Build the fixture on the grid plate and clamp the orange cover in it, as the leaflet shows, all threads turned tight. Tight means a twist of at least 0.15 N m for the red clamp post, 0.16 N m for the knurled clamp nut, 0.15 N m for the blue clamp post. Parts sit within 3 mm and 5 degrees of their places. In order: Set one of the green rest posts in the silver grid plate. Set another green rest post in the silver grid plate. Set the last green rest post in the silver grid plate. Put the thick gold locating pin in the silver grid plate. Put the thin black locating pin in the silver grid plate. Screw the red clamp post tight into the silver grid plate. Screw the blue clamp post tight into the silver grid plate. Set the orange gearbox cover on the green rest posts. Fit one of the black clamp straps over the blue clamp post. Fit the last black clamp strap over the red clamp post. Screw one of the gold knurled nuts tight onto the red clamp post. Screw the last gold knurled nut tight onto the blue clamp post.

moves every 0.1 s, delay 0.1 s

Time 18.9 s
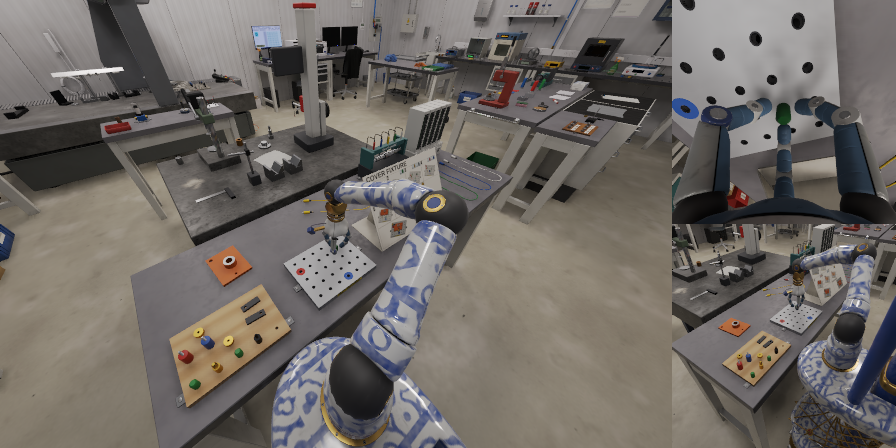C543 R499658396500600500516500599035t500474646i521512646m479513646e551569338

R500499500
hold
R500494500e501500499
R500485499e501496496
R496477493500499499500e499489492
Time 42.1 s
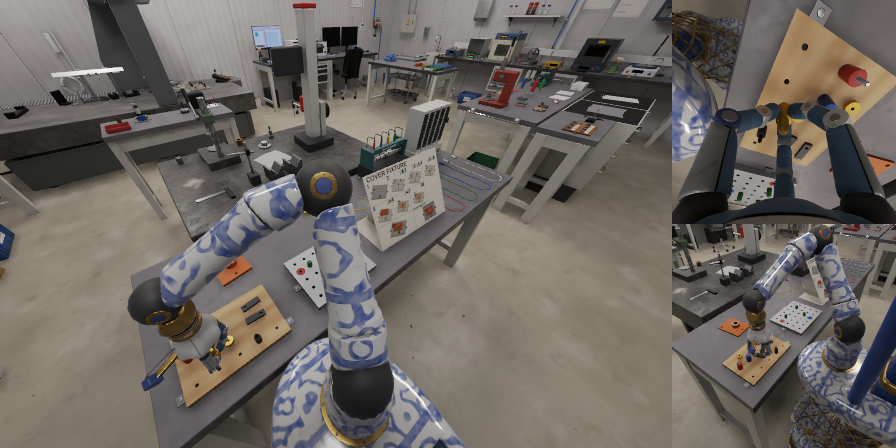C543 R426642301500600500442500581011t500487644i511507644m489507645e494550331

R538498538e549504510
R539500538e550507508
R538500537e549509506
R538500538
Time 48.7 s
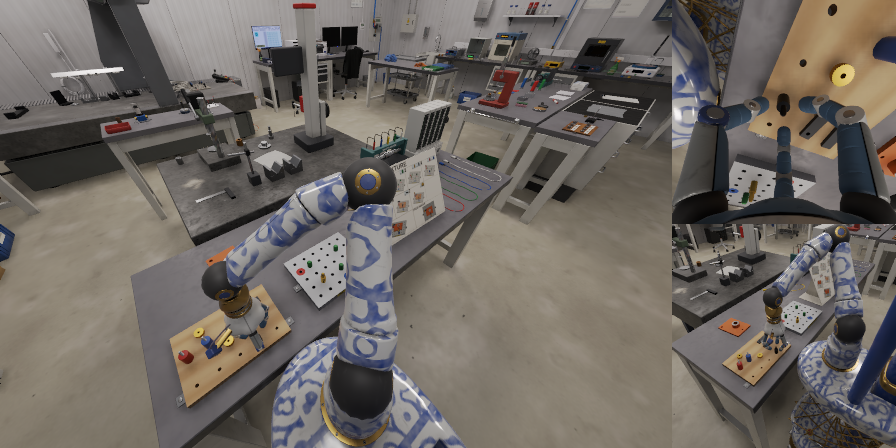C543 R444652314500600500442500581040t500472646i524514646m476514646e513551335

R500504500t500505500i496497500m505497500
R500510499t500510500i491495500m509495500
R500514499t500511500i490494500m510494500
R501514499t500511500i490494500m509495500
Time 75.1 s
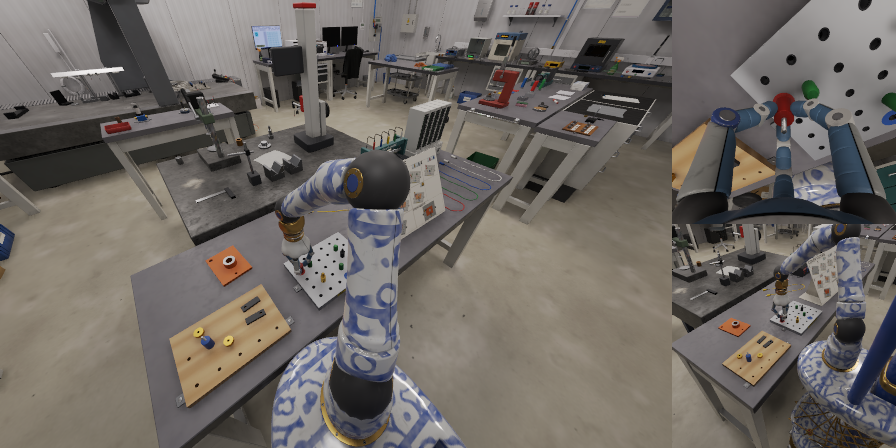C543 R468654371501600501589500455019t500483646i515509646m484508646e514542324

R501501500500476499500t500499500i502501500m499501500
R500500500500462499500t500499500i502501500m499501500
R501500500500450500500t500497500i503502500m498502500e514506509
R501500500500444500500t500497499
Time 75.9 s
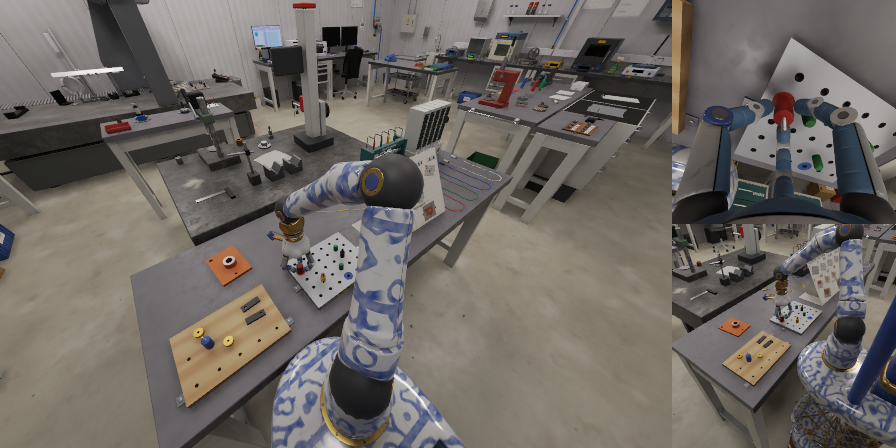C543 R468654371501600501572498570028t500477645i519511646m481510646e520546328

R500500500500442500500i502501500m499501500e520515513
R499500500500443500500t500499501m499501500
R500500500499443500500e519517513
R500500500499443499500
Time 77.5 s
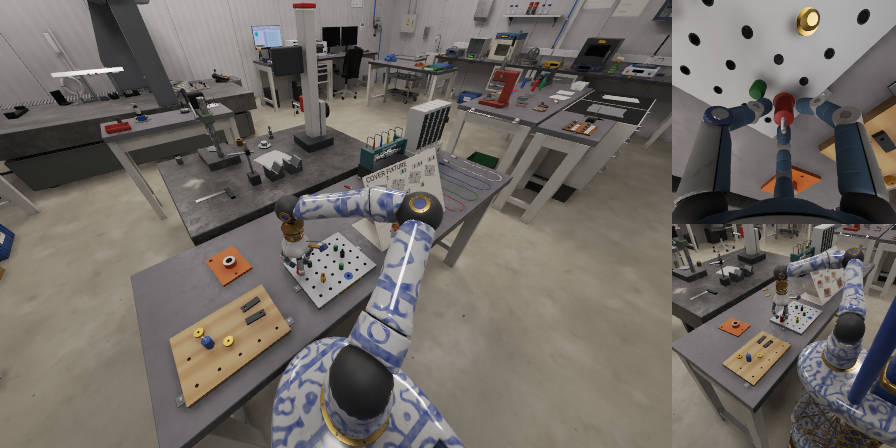C543 R468654371501600501433501426032t500476646i521512646m479512646e544576346

R499500500500443500500
R500500500500443499500e503518507
R500500500501443499500
R500500500500443500500e503518506
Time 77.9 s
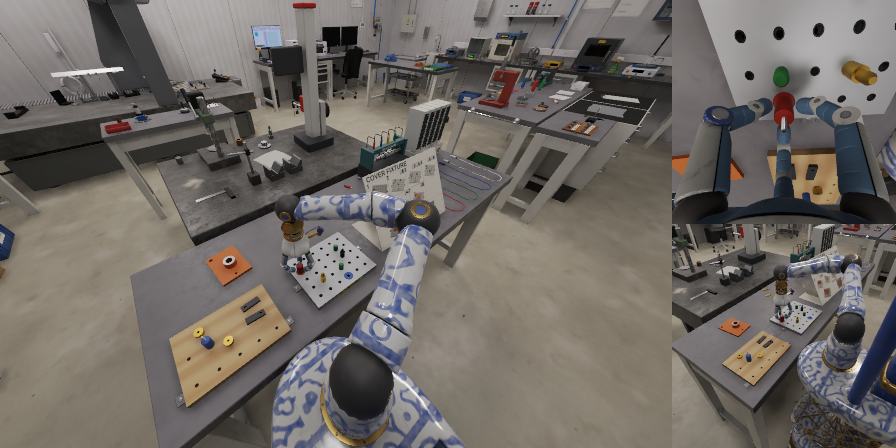C543 R468654371501600501519501402032t500476646i521512646m479512646e546583349

R500500500500443500500
R500500500500442500500e501523507
R500499500500447499500
R500500500500466500500e499513504
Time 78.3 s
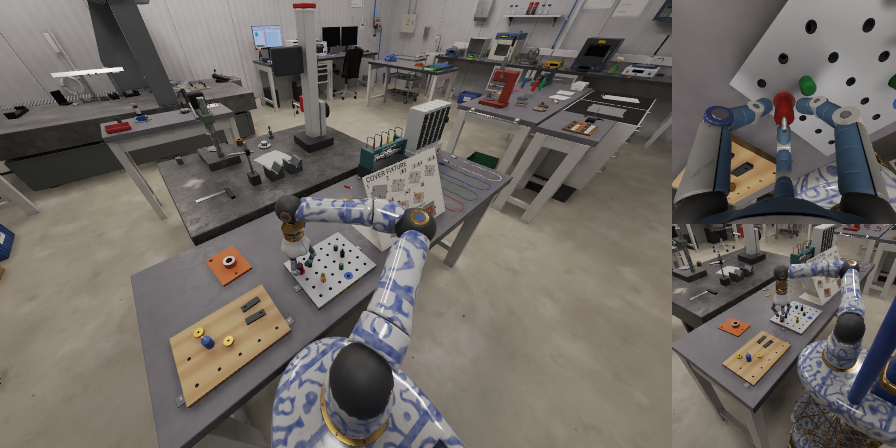C543 R468654371501600501585500447032t500476646i521512646m479512646e547591351

hold
R500500500500498500500
hold
hold
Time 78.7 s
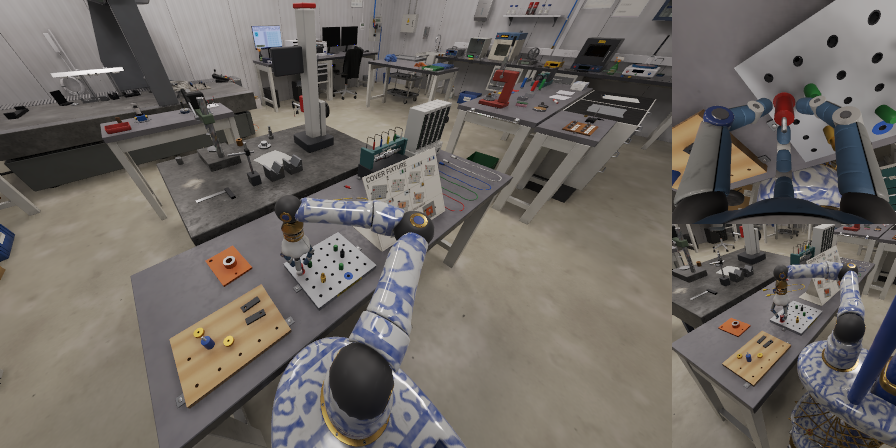C543 R468654371501600501594499466032t500476646i521512646m479512646e547595352

Rt500502500i499499500m502499500
R500500499500501500500t500505500i497498500m504498500
hold
R501500500500503500500t500505500i497498500m504498500
R501500500500510500500t500504500i496498500m504498500
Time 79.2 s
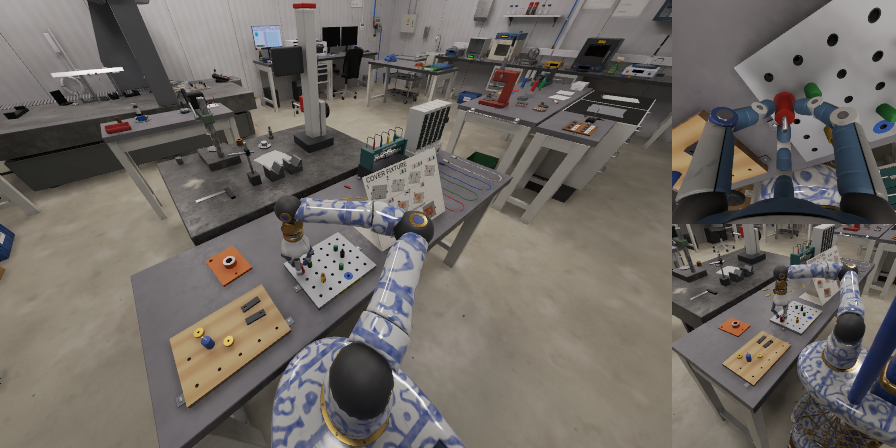C543 R468654371501600501594499465025t500481646i519511646m482510646e547594352

R500499500500520500500t500500501
R500500500500535500500t500499500i496498500m499500500e500493498
R500500500500547500500t500511495i488493494m512492494
R500500500500553501500t500522488i477487485m523486484e500488496
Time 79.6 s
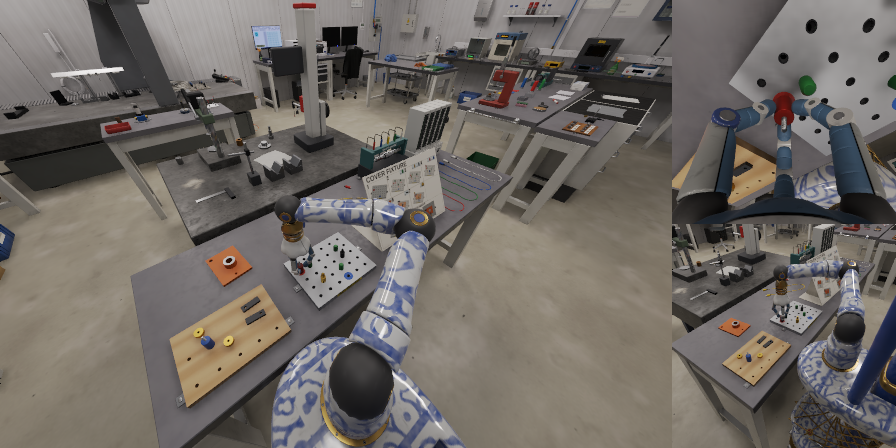C543 R468654371501600501574500433022t500481647i516509647m484510647e547592352

R500500500500555501500t500524487i475486482m527484481
R500499500500554500500t500521488i477488484m523485483e498486496
R500499500500555500500t500519490i479489486m521485485
R500499500500555500500e497485495
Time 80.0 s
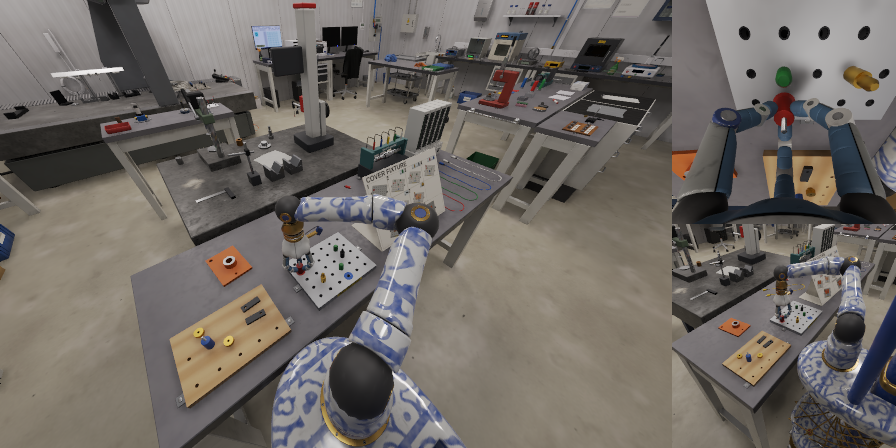C543 R468654371501600501505501400017t500483646i515508646m486509646e547587350

R500499499500554500500i479489487m520485486
R500499499500555500500e495485495
R500499499500555500500
R500499500500555501500e496484493
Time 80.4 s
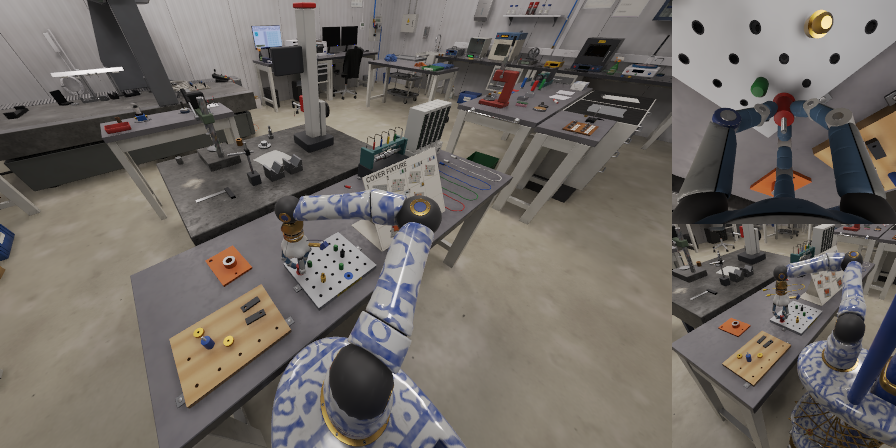C543 R468654371501600501433502426018t500483646i515508645m486509646e545580348

R500499500500554501500
R500499499500554500500e494482493
R500499499500554500500
R500499500500555500500t500518490i480489487m520485486e492482492
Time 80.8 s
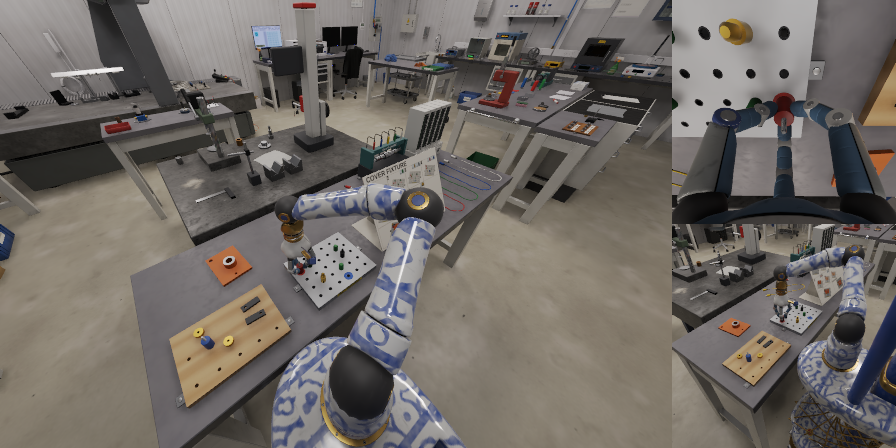C543 R468654371501600501401501485018t500483646i515508645m486509646e543572345

R500499499500555501500
R500500500500554501500e491482490
R500500500500554500500t500519490m521484486
R500500500500554500500i479488486m521484485e488482490
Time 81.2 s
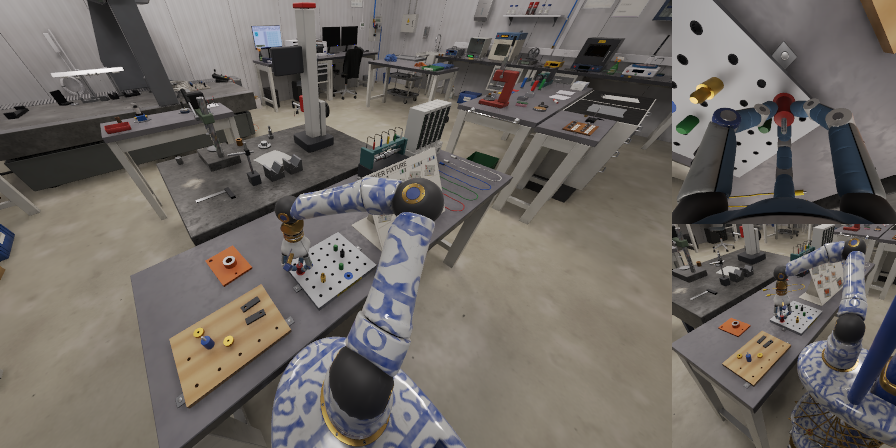C543 R468654371501600501426500567017t500483646i515508645m486509646e539564341

R500500500500555500500
R501500500500555501500e488483489
R501500500500554501500
R501500500500554500500e485484488
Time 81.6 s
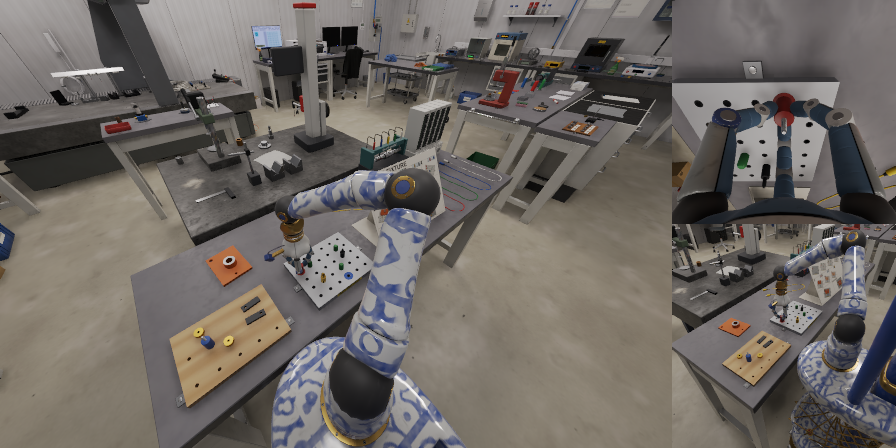C543 R468654371501600501495499600017t500483646i515508645m486509646e533557337

R500500500500554500500
R501500500501554500500e484485488
R501500500501554500500
R501500500500554500500e484488489
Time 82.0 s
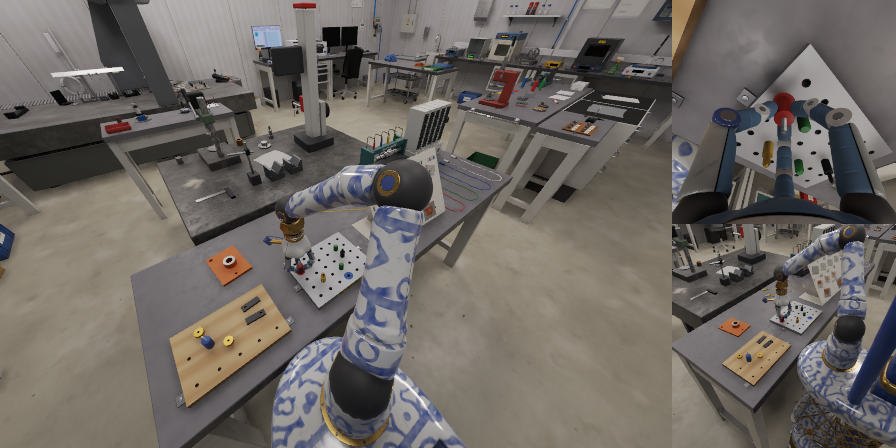C543 R468654371501600501567499574017t500483646i515508645m486509646e527550332

R501500500500555500500
R501500500500554500500e484490490
R501500500501554500500
R501500500500555500500i478489486m521483485
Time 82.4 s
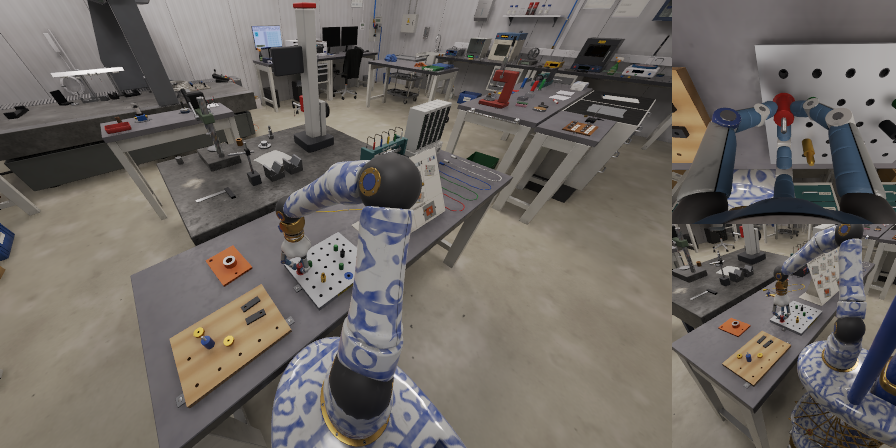C543 R468654371500600501600500505017t500483646i515508645m486508646e520545327

R501500500500551500500e474489486
R501500501500533500500
R501500500501513499500
hold
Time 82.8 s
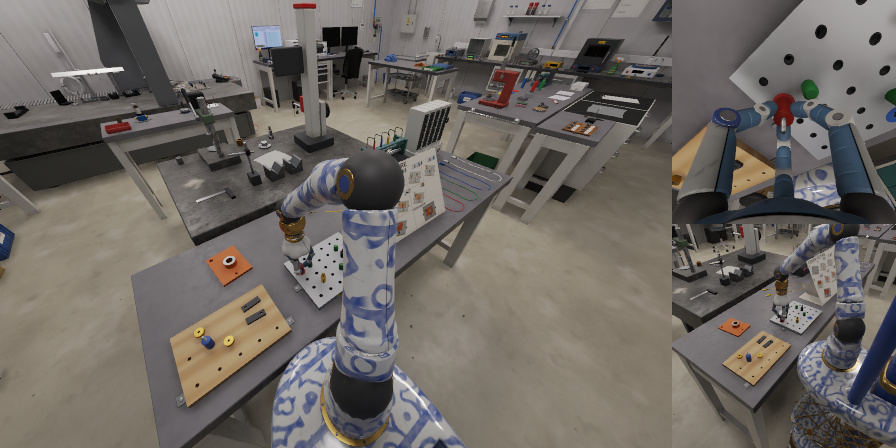C543 R468654371500600501586500449017t500483646i514509645m485508646e511542323

Ri480488487
Rt500515493i485490491m517488490
R501500500500498500500t500505498i495497497m506496497
R501500500500496500500t500499500i500501500m499500500e496499498
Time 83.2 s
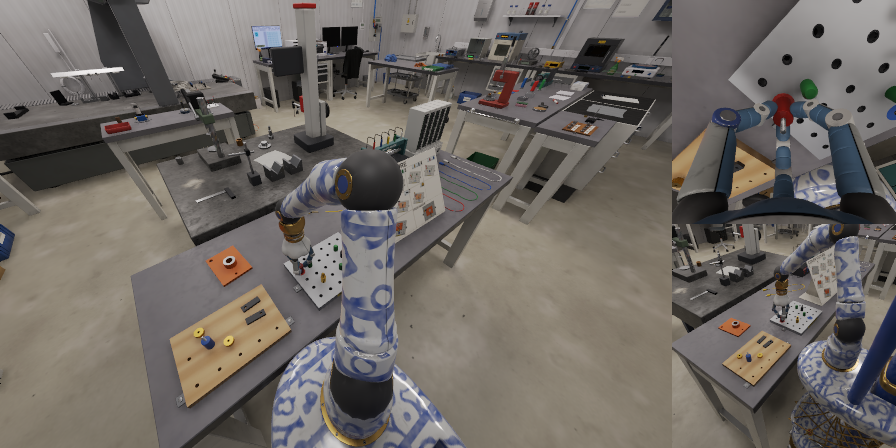C543 R468654371501600501586500449018t500483646i514509645m485508646e511541322

R501500500500487500500t500499500i501501500m499501500e495499498
R500500500500476499500t500499500i502501500m499501500
R500501500500463499500t500498500i502501500m499501500
R500500500500452499500t500497499i504502500m498502499
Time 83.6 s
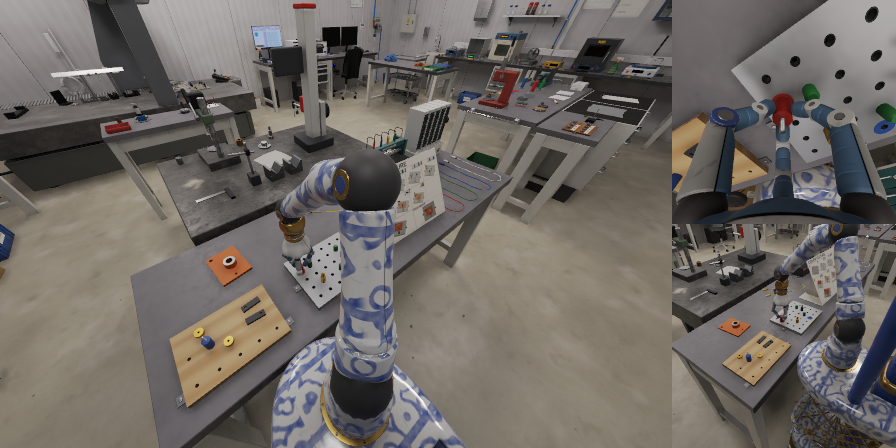C543 R468654371501600501596500470023t500480647i515510645m482509646e510541322

R500500500499446500500t500497499i502501500e514506508
R500500500499445500500
R500500500500445500500i502500500m499501500e517508509
R500500499500445500500i502501501m499502501
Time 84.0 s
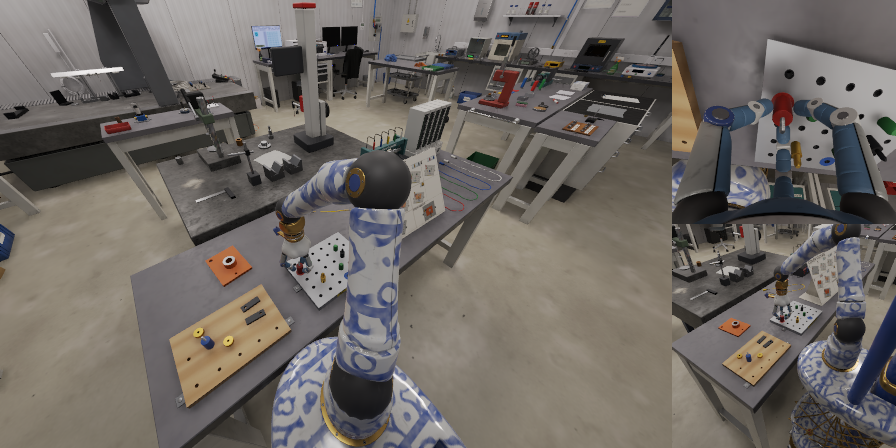C543 R468654371501600501589499545028t500477646i518511645m480510645e514543324

R500500500500445500500t500499501i503501501
R500500500500446500500e517510511
R499500500500446500500
R500500500499445499500
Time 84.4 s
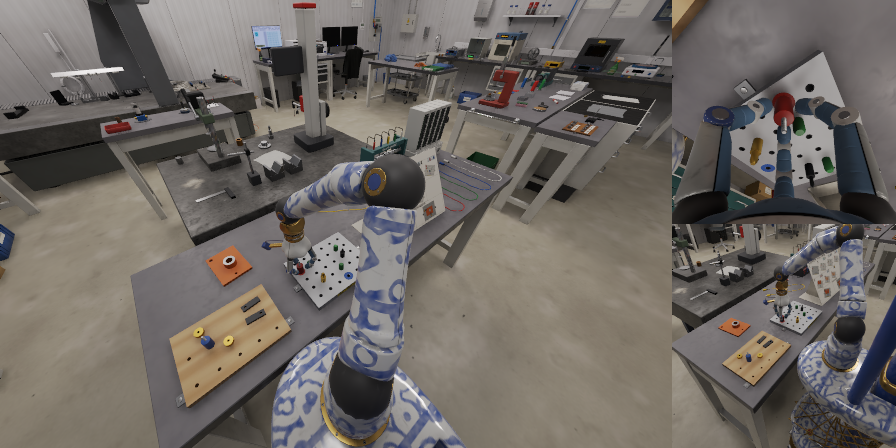C543 R468654371501600501531498595031t500476647i520512646m480512646e521546328

R500500499499445499500m499500500e517514513
R500500500500446500500
R500500500500446500500e519516512
R499500500500445500500
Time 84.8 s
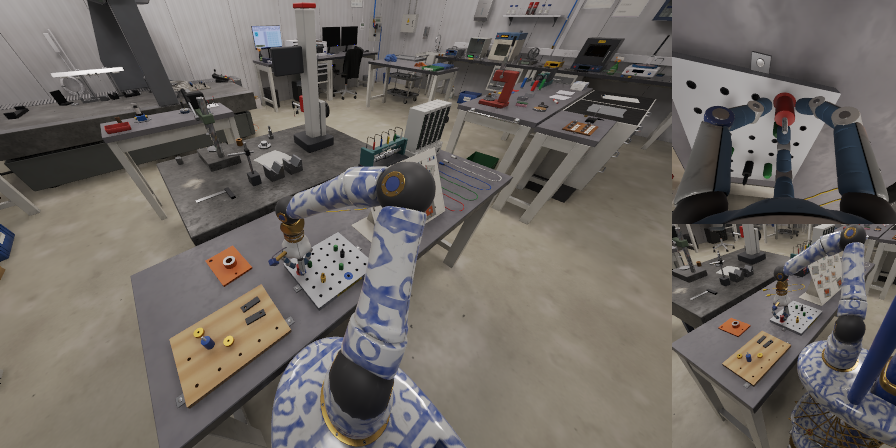C543 R468654371501600501454499589032t500476647i520512646m479512646e528552333

R500500500499446500500
R500500500500445500500e515519512
R500500500500445500500
R500500500500445499500e513520512
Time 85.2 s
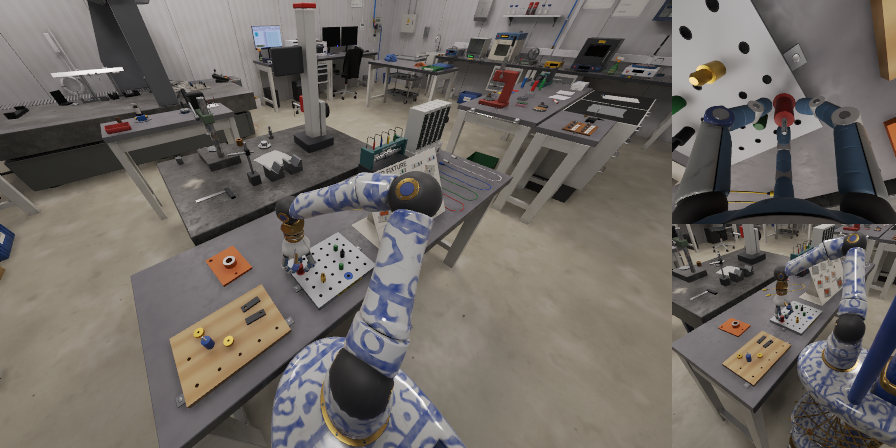C543 R468654371500600501405500530032t500476647i520512646m479512646e535559338

R500500499500445499500
R499500500500445500500
R500500500500445500500e510520510
R500500500500445500500
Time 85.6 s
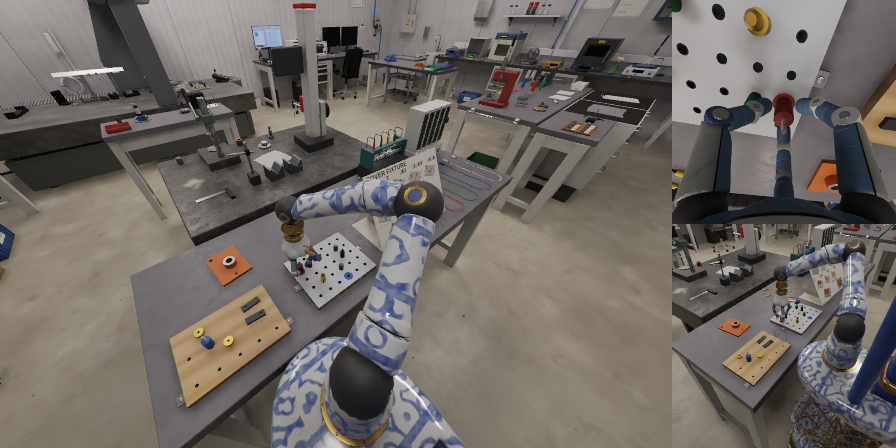C543 R468654371501600501412501453032t500476647i520512646m479512646e540567342

R500500500500446500500e508520509
R500500500500445499500
R500500500500446499500e505519508
R499500500500445500500
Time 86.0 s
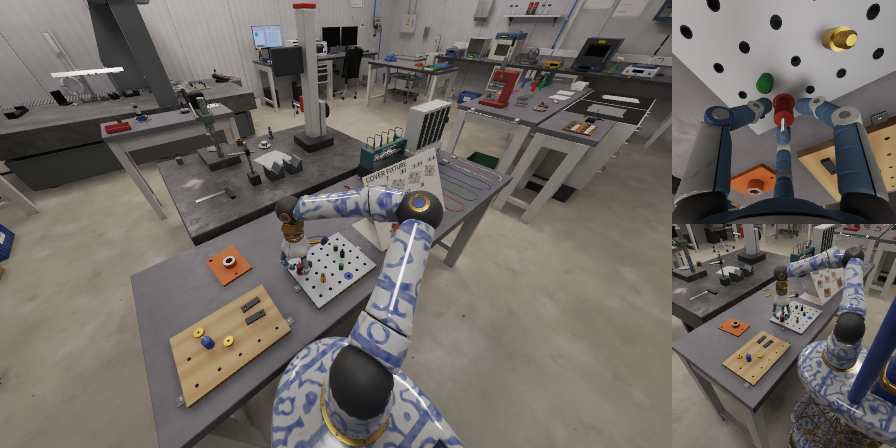C543 R468655371501600501462501408032t500476647i521512646m479512646e544575346

R500500500500445500500
R500499500501446500500e504517506
R500500499500446500500
R500500500500449500500
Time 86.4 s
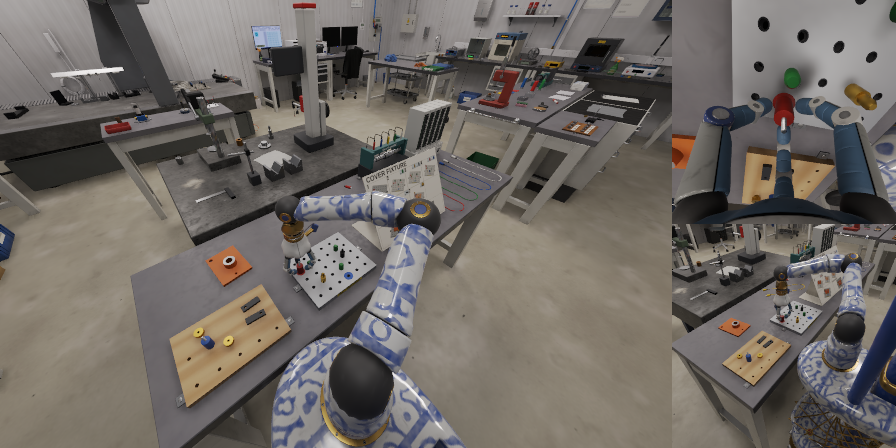C543 R468654371501600501547501412032t500476647i521512646m479512646e546582349

R500500500500467500500
hold
R500500500500498500500
hold
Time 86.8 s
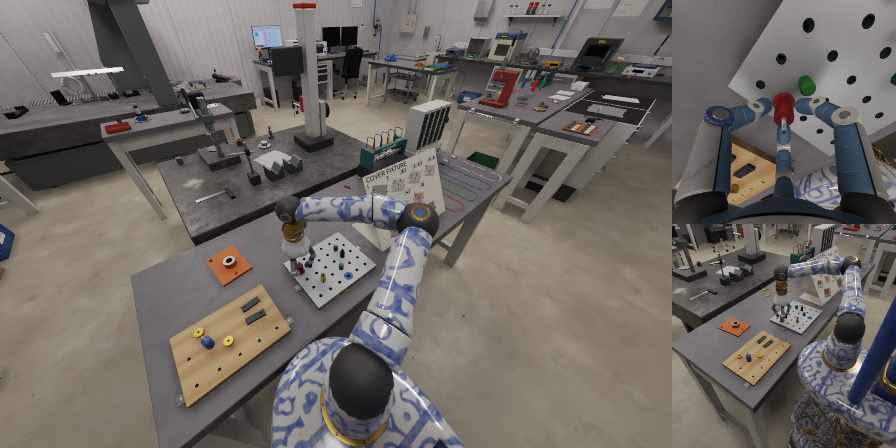C543 R468655371501600501578500437032t500476647i521512646m479512646e547586350

Rt500504500i498499500m502499500
Rt500506500i493496500m507496500
R500499500500501500500t500506500i491495500m509495500
Rt500506500i496497500m504498500
R500500500500503500500t500502500i499499500
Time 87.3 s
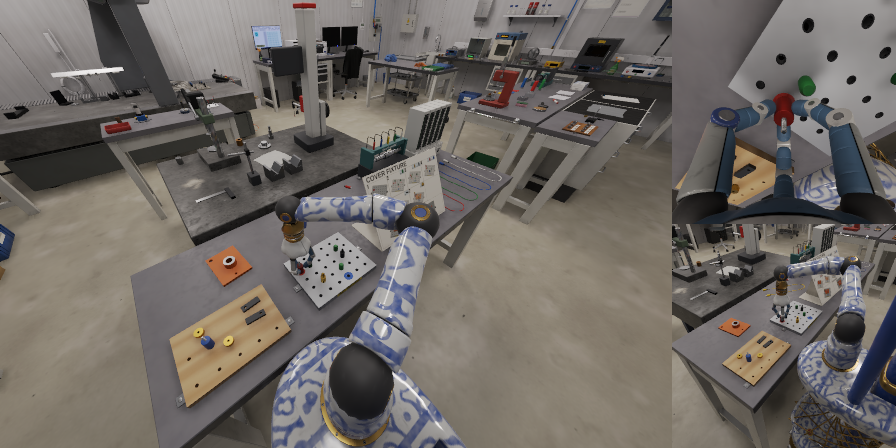C543 R468654371501600501577500436021t500481647i516509647m484509647e547586350

R500500500500511500500t500513493i484491490m516491490e499500500
R500500499500521500500t500524485i471483478m529483478
R500500499500536500500t500529481i465481471m534480472e498491497
R500499499500550500500t500529481i464481470m534479471
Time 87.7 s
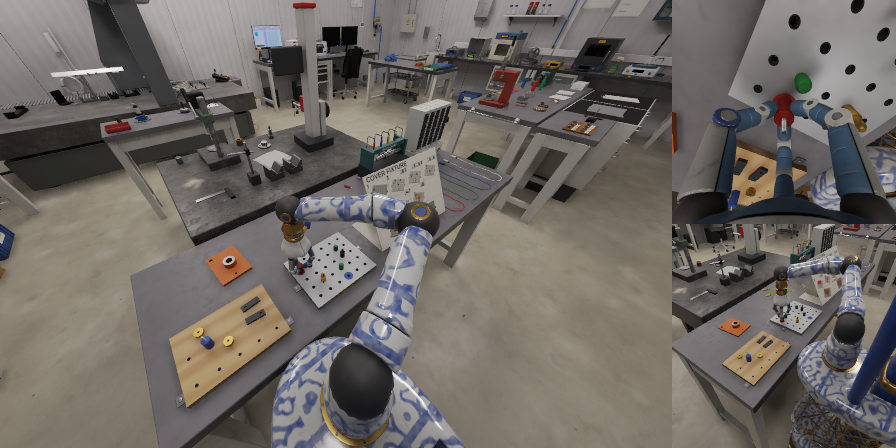C543 R468655371501600501562500421017t500483646i515508646m486509646e547585349

R500499499500556500500t500530479i463480467m535478468e496483494
R500499499500557500500t500531479i462480466
R500499499500558500500m536478467e495482494
R500499499500558500500
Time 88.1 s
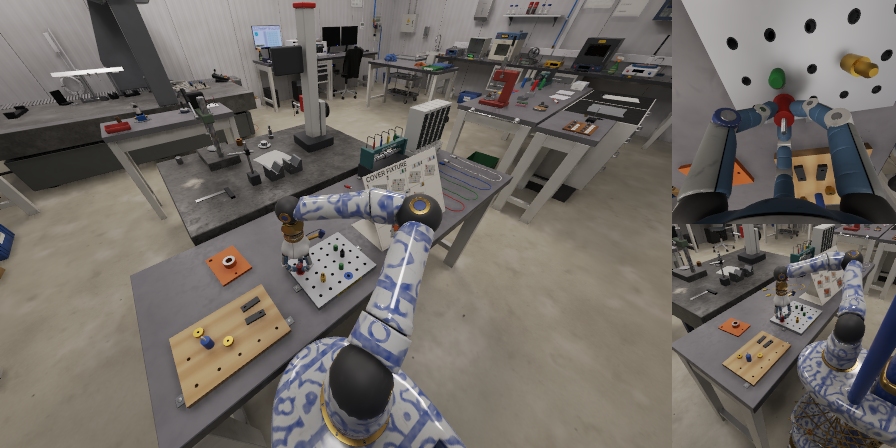C543 R468655371501600501487501401017t500484646i515507646m486509645e545578347

R500499499500558500500e494482492
R500499499500558500500
R500499499500558501500e492481491
R500499499500557501500
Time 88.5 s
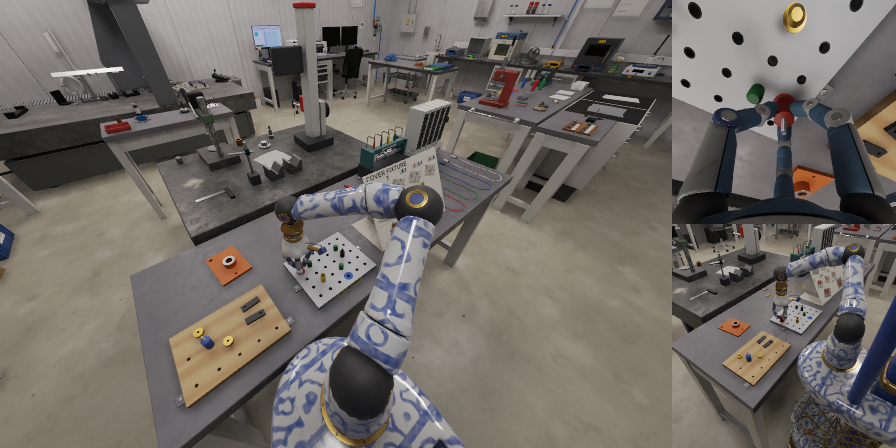C543 R468655371501600501418501443016t500484646i514507646m486509645e542570344

R500499500500557500500e490480490
R500499500500557500500
R500499500500558500500e488481489
R500499500500558500500i462481466m536477467
